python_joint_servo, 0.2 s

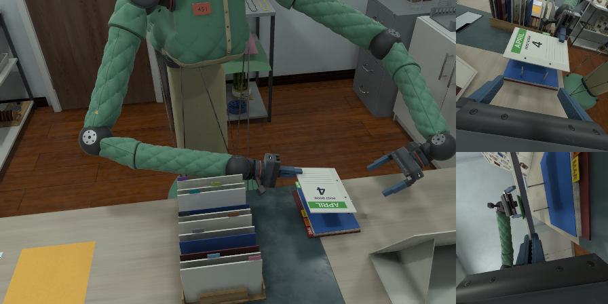R joints 33 35 -64 102 107 -13 25, 705 77 111, 35 93 -15, -4 -15 -99, 3. L joints 58 44 -71 66 129 -79 82, 856 283 127, -23 -81 -54, -96 27 0, 110. Torso joints 779. Base. Camera 1575 -504 1012, -74 28 -62, 38 92 -3
right.servo_j([0.576, 0.606, -1.123, 1.781, 1.875, -0.227, 0.429])
right.gripper.move(0.003)
left.servo_j([1.010, 0.761, -1.232, 1.157, 2.250, -1.374, 1.434])
left.gripper.move(0.110)
torso.move(0.779)
base.move(0.000, 0.000, 0.000)

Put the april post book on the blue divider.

right.servo_j([0.583, 0.589, -1.128, 1.767, 1.867, -0.223, 0.433])
right.gripper.move(0.000)
